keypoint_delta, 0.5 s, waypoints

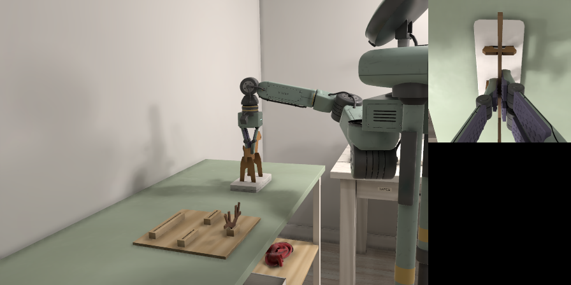R 129 310 1571, -1 100 1, -91 -1 41, 3. Base. Camera 452, -1 17 98, 100 4 0

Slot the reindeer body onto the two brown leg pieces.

R498517502499500500508501496 B500500500
